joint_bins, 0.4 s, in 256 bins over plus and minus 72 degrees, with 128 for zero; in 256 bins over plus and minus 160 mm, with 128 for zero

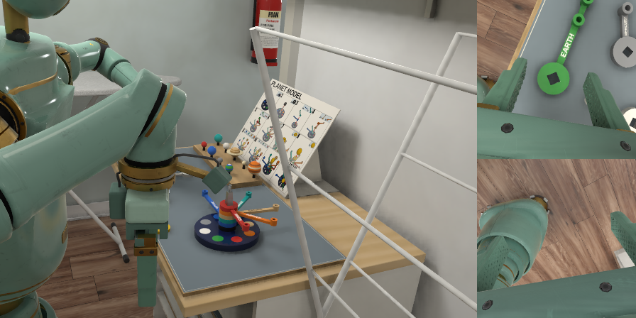R joints 139 88 -109 134 149 -128 93, 338 -367 245, 0 0 -100, 0 -100 0, 110. L joints 104 82 -118 130 111 -124 32, 300 449 75, -24 44 -86, 89 46 -1, 62. Torso joints 253. Base. Camera 353 -890 601, 16 92 -36, 99 -15 7

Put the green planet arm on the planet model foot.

128 128 128 128 128 128 128 255 122 126 127 125 119 137 125 144 128 128 128 128
